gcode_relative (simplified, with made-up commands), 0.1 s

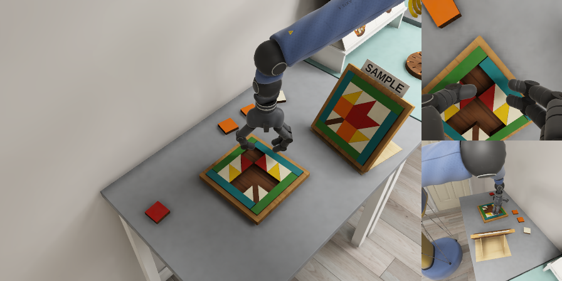R 749 -204 57, 0 0 -100, -69 -73 0, 52, tips 0 -38 162, 15 37 164, -15 37 164. Base. Camera 203 461 1045, 52 -43 -74, -68 -73 -6

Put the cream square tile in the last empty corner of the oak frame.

G91 G1 X14.0 Y-21.8 Z0.2 A0.1 B0.3 C0.5 S52.5
